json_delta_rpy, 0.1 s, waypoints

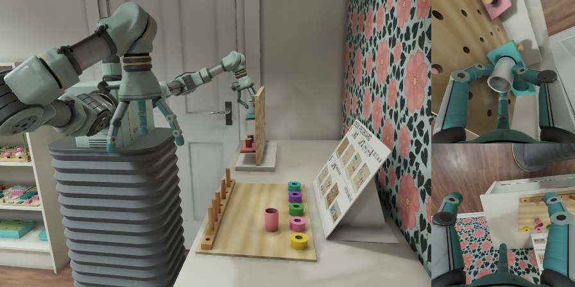R 304 -409 351, 0 0 -100, 57 82 0, 142, tips 0 -82 147, 71 41 147, -71 41 147. L 440 623 261, 33 -1 -95, -95 -1 -33, 36, tips 0 25 146, 23 -13 145, -23 -13 145. Base. Camera 609 -1083 530, -20 94 -26, 98 20 -5

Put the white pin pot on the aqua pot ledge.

{"right": {"position": {"x": 0.3, "y": 0.2, "z": 0.0}, "rotation": {"roll": 0.2, "pitch": -0.1, "yaw": 0.3}, "thumb": {"thumb_x": 0.0, "thumb_y": 0.1, "thumb_z": 0.0}, "index": {"index_x": -0.1, "index_y": 0.0, "index_z": 0.0}}, "left": {"position": {"x": 1.2, "y": 0.4, "z": -9.8}, "rotation": {"roll": -0.5, "pitch": 0.6, "yaw": 0.0}, "grip": 0.15, "thumb": {"thumb_x": 0.0, "thumb_y": -11.3, "thumb_z": -4.4}, "index": {"index_x": -15.9, "index_y": 7.8, "index_z": -6.8}, "middle": {"middle_x": 15.4, "middle_y": 7.2, "middle_z": -6.6}}, "base": {"forward": 0.0, "left": -0.3, "turn_left": 0.0}}
